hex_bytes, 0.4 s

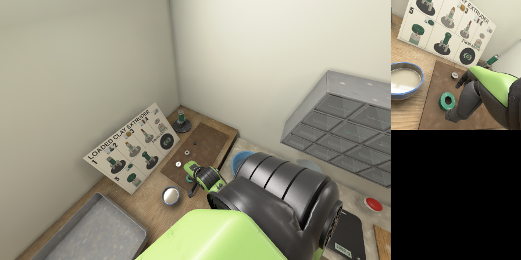R -25 684 235, 0 100 0, -58 0 81, 41, tips 15 8 125, 15 85 126, 6 44 74, -10 40 66. Base. Head -38 52. Camera 754, 0 78 62, 100 0 0

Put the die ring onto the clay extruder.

7F483E8E4800800800929800800800800800800800800800800800800800800800800800
